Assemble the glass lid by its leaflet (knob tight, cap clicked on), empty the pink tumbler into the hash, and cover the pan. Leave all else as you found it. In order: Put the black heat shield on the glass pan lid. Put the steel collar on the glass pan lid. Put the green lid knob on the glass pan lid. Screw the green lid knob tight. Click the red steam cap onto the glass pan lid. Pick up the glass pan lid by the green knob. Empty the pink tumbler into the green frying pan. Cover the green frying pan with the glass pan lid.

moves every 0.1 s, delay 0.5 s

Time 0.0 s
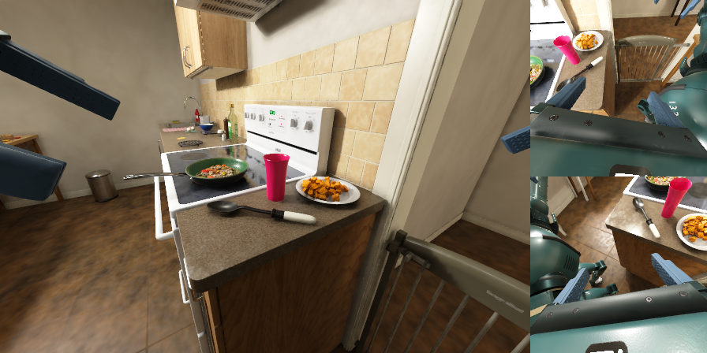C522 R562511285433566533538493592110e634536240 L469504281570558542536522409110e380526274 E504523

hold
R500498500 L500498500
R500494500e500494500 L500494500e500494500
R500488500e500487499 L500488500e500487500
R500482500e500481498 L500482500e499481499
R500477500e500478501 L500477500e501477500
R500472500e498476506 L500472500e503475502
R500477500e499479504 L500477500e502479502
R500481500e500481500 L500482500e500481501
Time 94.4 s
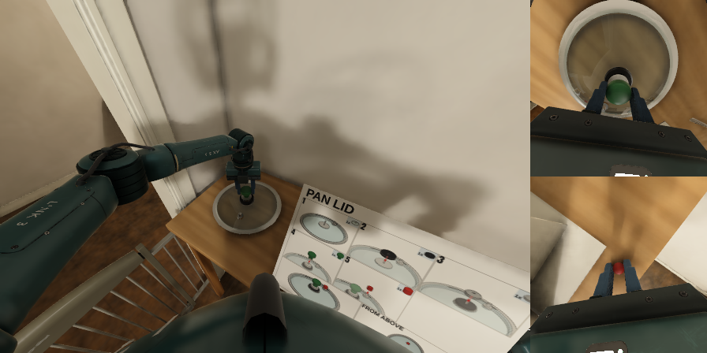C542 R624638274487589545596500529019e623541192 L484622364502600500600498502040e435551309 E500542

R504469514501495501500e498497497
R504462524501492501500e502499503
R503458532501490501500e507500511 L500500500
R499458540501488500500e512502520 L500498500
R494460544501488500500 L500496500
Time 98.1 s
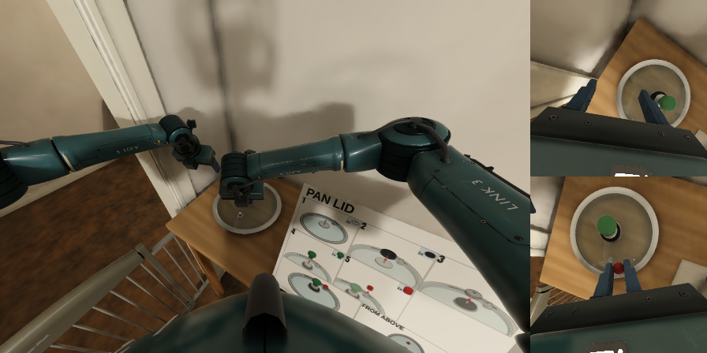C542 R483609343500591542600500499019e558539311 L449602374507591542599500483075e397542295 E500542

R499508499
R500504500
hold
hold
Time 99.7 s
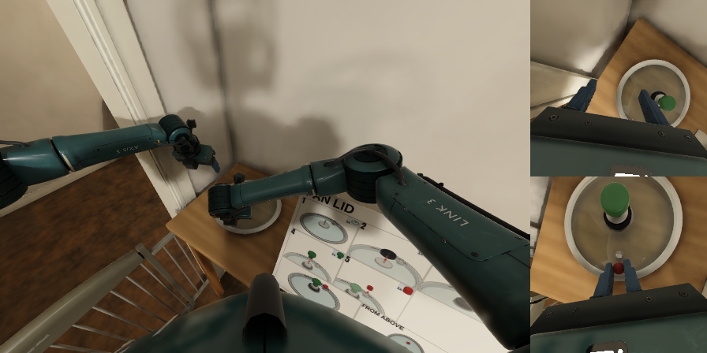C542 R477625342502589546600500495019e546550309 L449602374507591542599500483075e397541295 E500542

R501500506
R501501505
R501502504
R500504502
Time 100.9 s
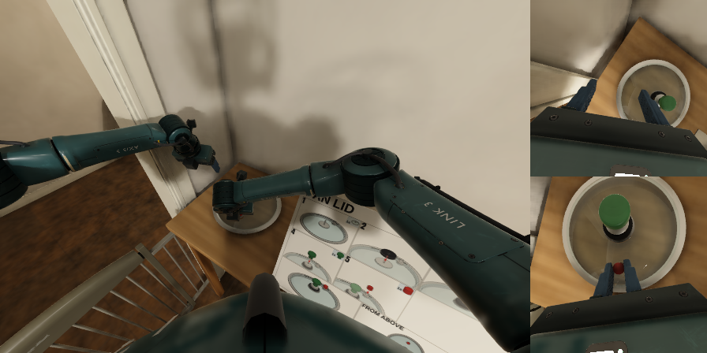C542 R478627347502589546600500495019e546552309 L449602374507591542599500483075e397541295 E500542

R500509500
R500501501500500500500
hold
hold
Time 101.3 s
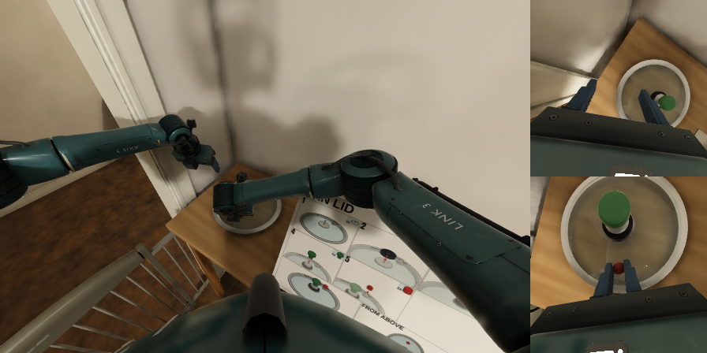C542 R478628347502588547600500495019e546552309 L449601374507591542599500483075e397541295 E500542

hold
hold
hold
R500500500
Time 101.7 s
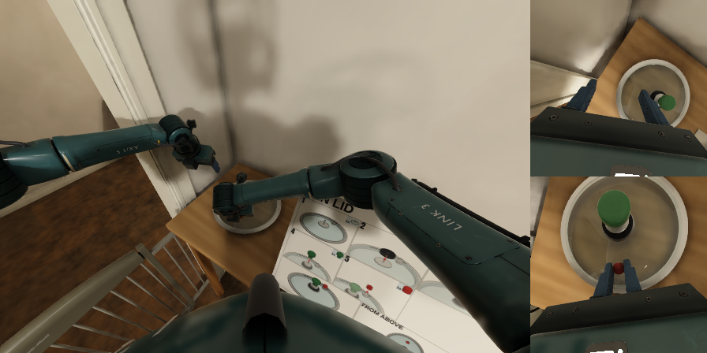C542 R478628347502588547600500495019e545553309 L449602374507591542599500483075e397542295 E500542

R500499500
hold
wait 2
R500499500500500500517
hold
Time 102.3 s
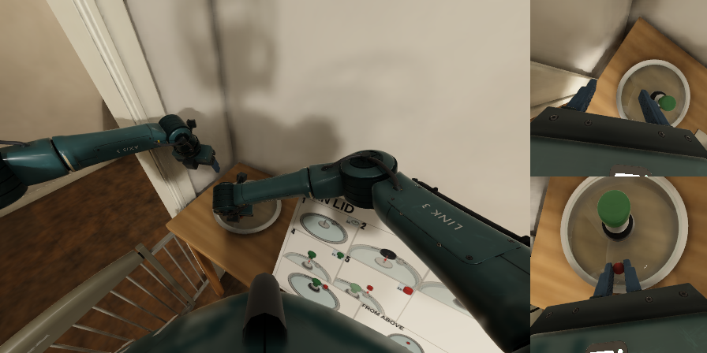C542 R478628347502588547600500495019e546552308 L449602374507591542599500483075e397541295 E500542

hold
hold
hold
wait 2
R500497500
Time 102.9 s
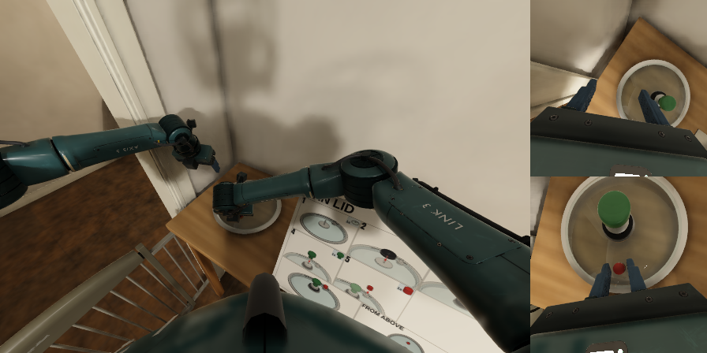C542 R478628347502588547600500495036e546552308 L449601374507591542599500483075e397541295 E500542

R500492500
R501484500
R502476500500499500540
R504466498499498500540
R507458495500497500540
R512451491500495500540 L501500500
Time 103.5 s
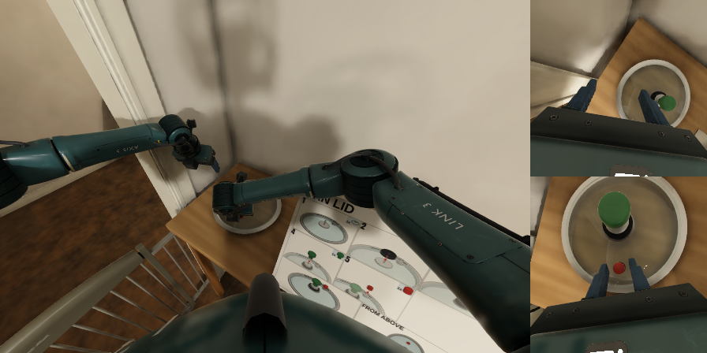C542 R478626347502588547600500495036e546551309 L449602374507591542599500483075e397541295 E500542

R517446489500493500540 L503501499500501500500
R521443488500492500540 L510503496500502500500
R525444487500491500536e535465496 L519505492500504500500
R530446486501492500500e540466492 L529508489500507500500
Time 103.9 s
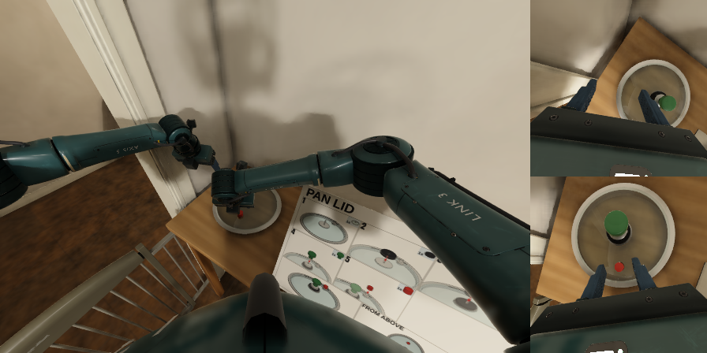C542 R480613346501588547600500497056e551543310 L449602374507591542599500483075e397541295 E500542

R534449486502492500500e544470488 L536510486500509500500
R538453487502492500500 L539511484500509500500
R541455488503492501500 L541511484500509500500
R545461487503493501500 L540511484500509500500
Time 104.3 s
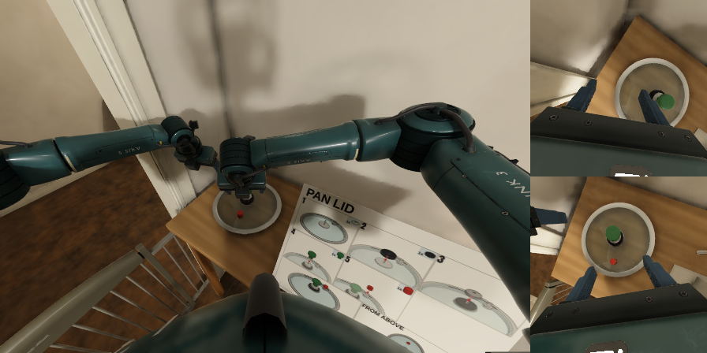C542 R487593342496588547600500507087e561533311 L452602373508591542598500481075e397542295 E500542

R548467486503493500500 L536510486500509500500
R552475486503492500500 L528508489500507499500
R555482486502493501500 L519506492500504499500
R553488486502494501500e553509452 L511503495500502500500
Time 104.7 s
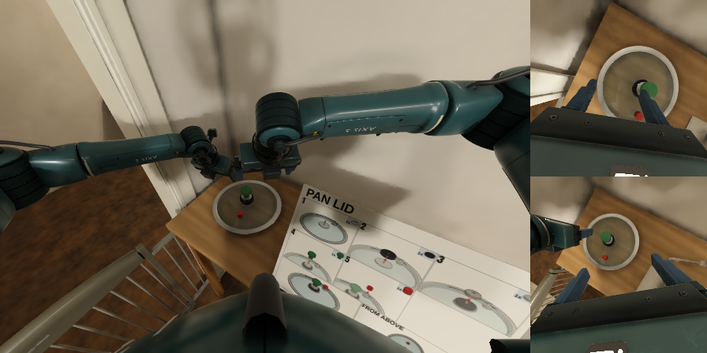C542 R502571336490586549598500519110e580521306 L467607367513591540595500469075e401544298 E500542

R548491487502494501500
R535494491501496500500
R521497495500498500500
R510499498500499500500
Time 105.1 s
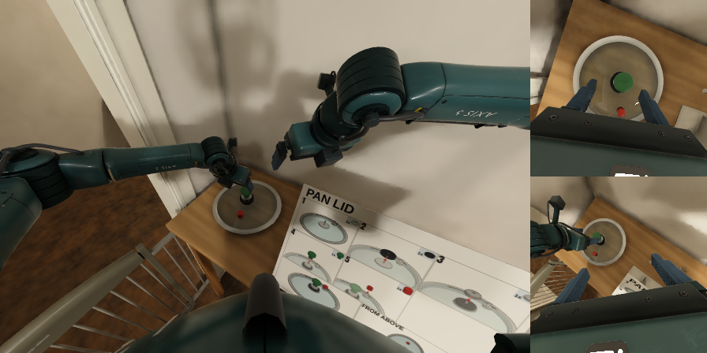C542 R525558329483583552595500531110e609519288 L481611361518590539591500458075e408547302 E500542

hold
hold
hold
L501504501
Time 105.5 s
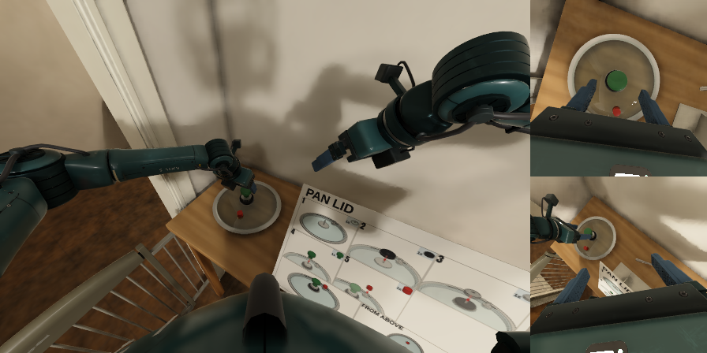C542 R540555325479582553593500537110e622522274 L482611361518591539591500458075e409547302 E500542

L501508503
L502514505
L503517506
L504519506
L504517507
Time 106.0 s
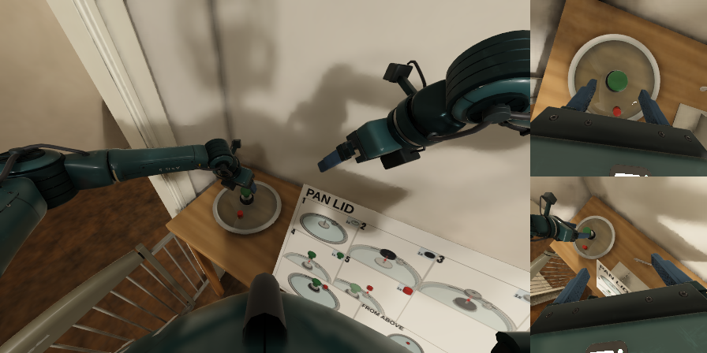C542 R542555325478582553593500538110e624523271 L482611361518591538591500458075e409547302 E500542

L503514506
L502510505
L501506502
hold
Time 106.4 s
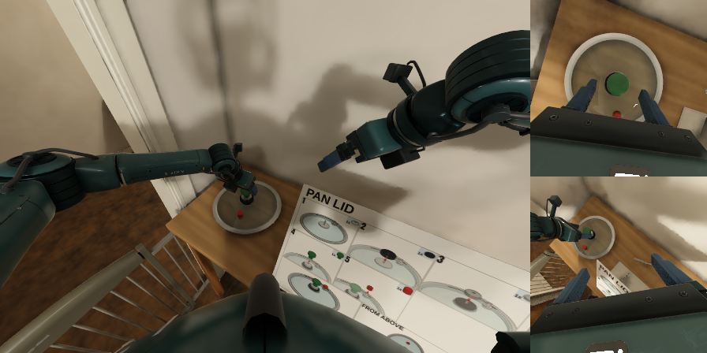C542 R542555325478582553593500537110e624523271 L484617363518591538591500458075e412551303 E500542

hold
L500499500500500500460
L500499500500500500460
L500500500500500500460
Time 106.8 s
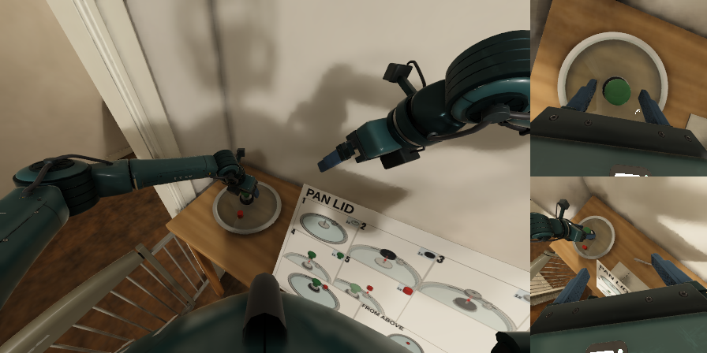C542 R542555325478582553593500537110e624523271 L485622365518591538591500458075e415553303 E500542

L500500500500500500460
L500500500500500500460
L501500500500501500460
L502500499500501500490
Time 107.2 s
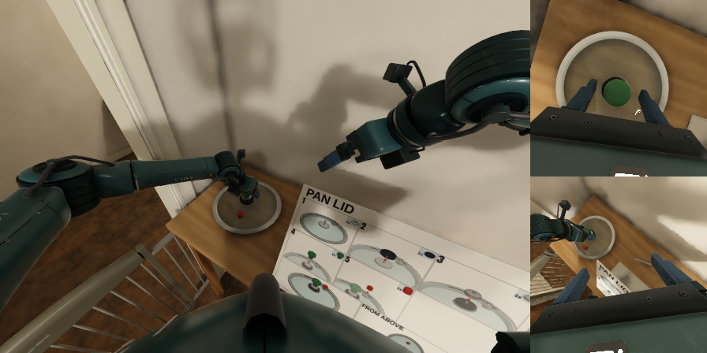C542 R542555325478582553593500537110e624523271 L485623365518591538591500458071e415554304 E500542

L502500499500501500490
L502500499500500500490
hold
hold
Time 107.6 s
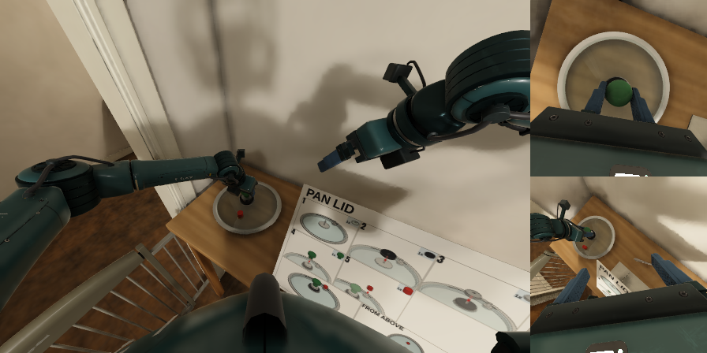C542 R542555325478582553593500537110e624523271 L484623366518591539591500458041e415554303 E500542

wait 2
L502498499e500495501
L502494499
L501488498
L498481497
L492476493
L488471486
L483469480
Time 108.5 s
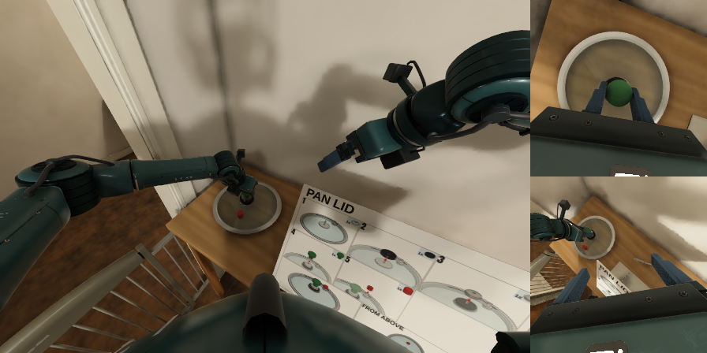C542 R542555325478582553593500537110e624523271 L484623366518591538591500458040e415553304 E500542

L480469475500500499500
L476471471500501499500
L474471468
L473471467500502500500
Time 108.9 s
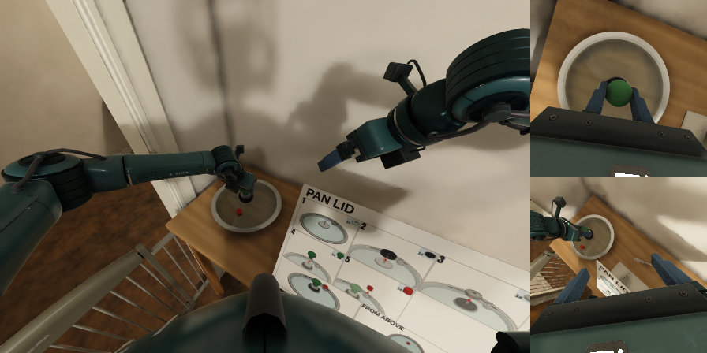C542 R542554325478582553593501537110e624523271 L483616363517591538591500458040e410548302 E500542

L473471467500504500500
L473472467500505500500e467486469
L473472467500505500500e469486465
L473472466500506500500e472489463
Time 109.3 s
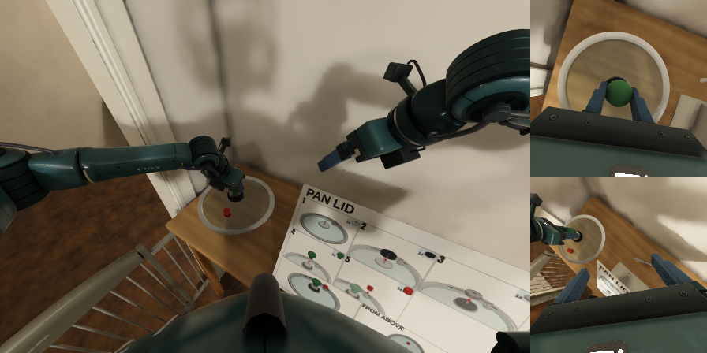C542 R542554325478582553593501537110e624523271 L475605354518591538590500457040e400543297 E500542

L473472466500506500500e472491459
L473472466500506500500e475493457
L473473467500506500500e478494455
L474473467500506499500
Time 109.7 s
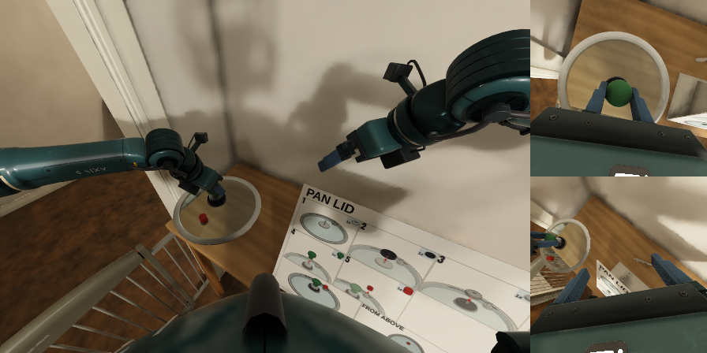C542 R542554325478582553593501537110e624523271 L462592338521591537587500451040e383537281 E500542

L475474468500505500500
R500500500 L478477473501504500500
L482481478501504500500
L487486485500503500500
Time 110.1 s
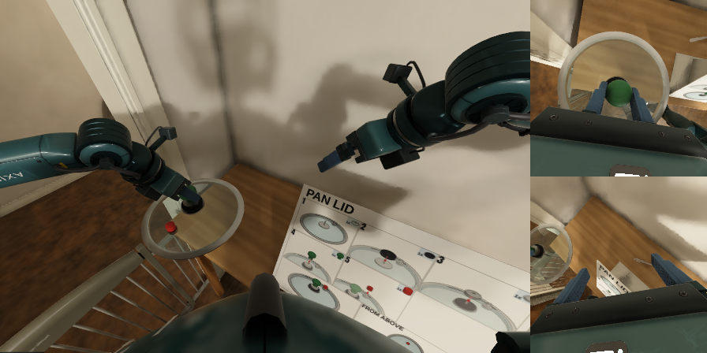C542 R542555325478582553593501537110e624523271 L451582324524591534583500443040e372534264 E500542

L492491490
hold
L499497499500500499500
hold
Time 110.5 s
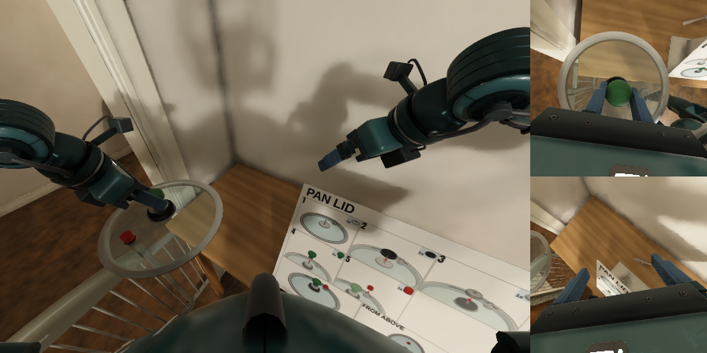C542 R542554325478582553593500537110e624523271 L441572311526591533578500438040e367534247 E500542

hold
hold
B496499505
B489496513
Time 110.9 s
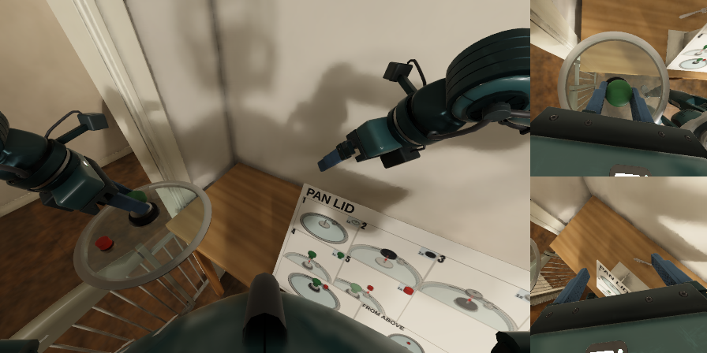C542 R542554325478582553593501537110e624523271 L438569308527591532577500436040e366534243 E500542

B481493523
B473490532
B466487540
B459484548
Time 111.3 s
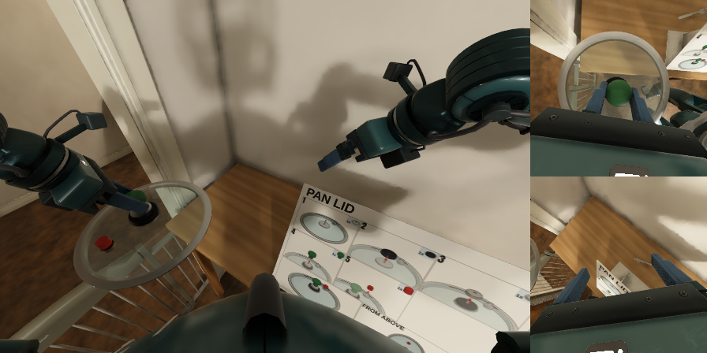C542 R542554325478582553593500537110e624523271 L438569308528591532577499436040e366534243 E500542

B453481556
B448479563
B444477568
B440475573
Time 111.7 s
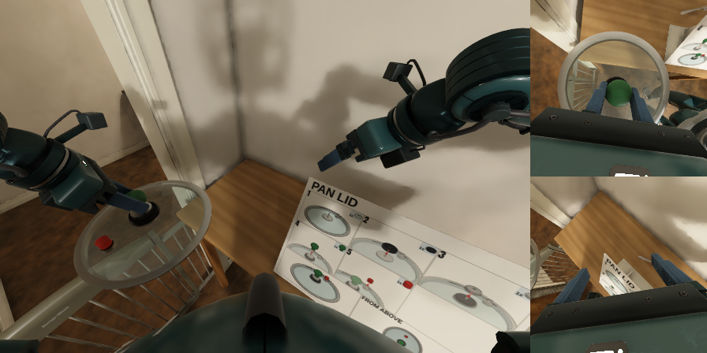C542 R542554325478582553593500537110e624523271 L438569308528591532577499436040e366534243 E500542

B437473576
B434472579
B434472580
B434471582
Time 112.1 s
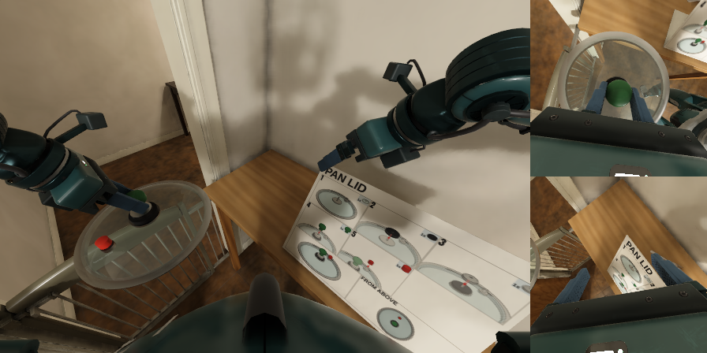C542 R542554325478582553593500537110e624523271 L438569308528591532577499436040e366534249 E500542

B434472581
B435472579
B438474575
B442476570
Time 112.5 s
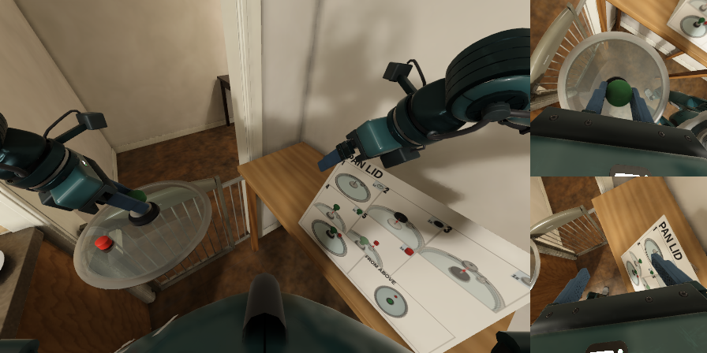C542 R542554325478582553593500537110e624523271 L438569308528591532577499436040e366535251 E500542

B446478565
B451480560
B457482553
B463485545
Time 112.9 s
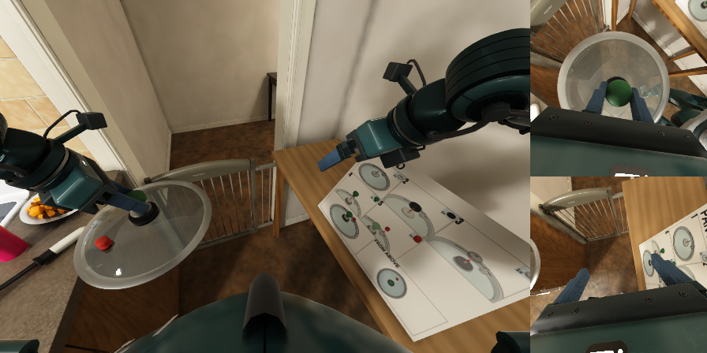C542 R542554325478582553593500537110e624523272 L438569308528591532577499436040e366535250 E500542

B469489537
B477492527
B484495518
B492497509
